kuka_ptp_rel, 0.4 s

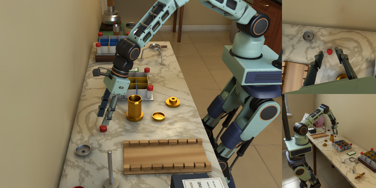R joints -14 57 18 71 -29 33 21, 689 292 68, 35 13 -93, 37 -93 1, 50. Torso joints 387. Base. Camera 611 1157 704, -6 -85 -53, -100 7 1

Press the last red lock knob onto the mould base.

PTP_REL {A1 -0.49, A2 1.39, A3 -0.71, A4 -0.16, A5 -0.25, A6 -1.30, A7 0.44}
